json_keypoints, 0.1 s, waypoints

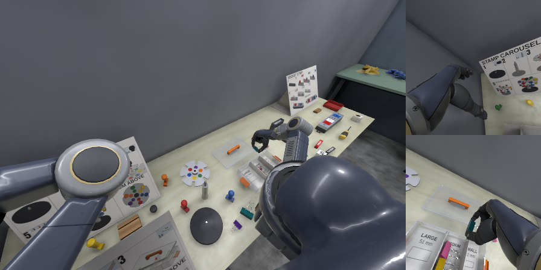R 369 -573 100, 2 17 -99, 99 -12 0, 16, tips 15 24 125, 15 65 125, 7 45 63, -10 42 56, -22 42 51. L 433 318 374, 0 1 -100, -94 -34 0, 96, tips 15 12 123, 21 -106 124, 4 -106 125, -13 -107 122, -28 -104 102. Base. Camera 101 -49 668, 60 -42 -68, -57 -82 0
{"right": {"points": [366.7, -592.9, 217.8, 351.4, -570.6, 99.5, 387.4, -574.9, 99.6], "thumb": [15.4, 23.9, 124.5], "index": [15.5, 65.5, 125.4], "middle": [6.6, 44.9, 63.3], "ring": [-10.3, 42.3, 56.4], "little": [-21.8, 42.0, 51.1]}, "left": {"points": [433.1, 317.4, 494.2, 378.7, 298.6, 374.0, 487.9, 337.6, 374.4], "thumb": [15.1, 12.0, 123.1], "index": [21.1, -105.7, 124.2], "middle": [4.0, -106.2, 125.3], "ring": [-12.5, -106.9, 121.5], "little": [-28.1, -104.4, 102.2]}, "base": [0.0, 0.0, 0.000]}

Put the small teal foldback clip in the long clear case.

{"right": {"points": [317.0, -610.7, 213.7, 308.1, -589.6, 95.5, 329.0, -591.0, 95.5], "thumb": [16.4, 35.8, 122.2], "index": [17.0, 53.7, 122.5], "middle": [6.6, 44.9, 63.2], "ring": [-10.5, 41.3, 57.5], "little": [-21.4, 42.0, 51.0]}, "left": {"points": [433.1, 317.6, 494.1, 378.5, 299.2, 373.9, 488.1, 337.2, 374.3]}, "base": [0.6, 0.3, 0.000]}
